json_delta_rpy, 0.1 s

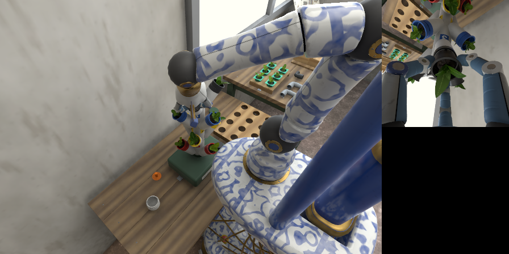R 331 71 494, 30 -42 -86, 93 31 18, 39, tips 0 -27 146, 25 14 146, -22 13 146. Base. Camera -10 454 980, 44 -47 -77, -76 -65 -3

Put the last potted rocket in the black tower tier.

{"arm": {"position": {"x": 0.8, "y": -1.3, "z": -3.1}, "rotation": {"roll": -0.9, "pitch": -0.5, "yaw": 0.0}, "grip": 0.17}}
